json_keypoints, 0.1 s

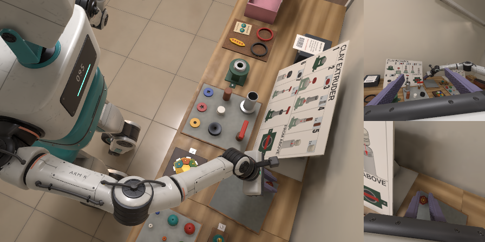R 741 -102 48, 61 4 -79, 7 -100 0, 26. L 266 321 391, 81 -58 -7, -53 -78 33, 128. Base. Camera 481 -360 1011, -7 40 -91, 98 19 1
{"right": {"points": [667.3, -107.3, 142.3, 739.3, -79.7, 47.6, 742.4, -125.2, 47.6]}, "left": {"points": [168.7, 390.6, 399.3, 226.4, 262.9, 415.2, 305.3, 378.3, 366.7]}, "base": [0.0, 0.0, 0.000]}

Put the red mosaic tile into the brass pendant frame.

{"right": {"points": [658.8, -118.4, 146.1, 726.1, -83.1, 51.4, 734.9, -119.8, 51.5]}}
